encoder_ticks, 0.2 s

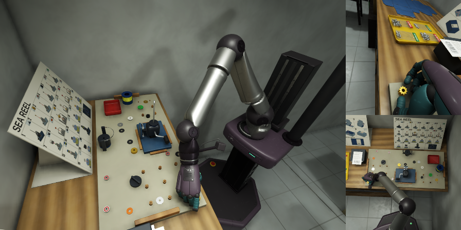R joints 44 38 52 103 14 34 -49, 524 93 883, -20 23 -95, 76 65 0, 15, tips 17 26 106, 17 68 108, 6 44 75, -10 41 66, -21 39 59. Torso joints 576. Base. Camera 809 232 1484, -52 -57 -64, -79 61 9
2549,2484,2638,3215,2203,2439,1492,15,17,26,106,17,68,108,6,44,75,-10,41,66,-21,39,59,576,0,0,2048

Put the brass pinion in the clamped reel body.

2546,2491,2635,3218,2201,2429,1489,14,17,26,107,17,68,108,6,44,75,-10,41,67,-21,39,59,576,0,0,2048
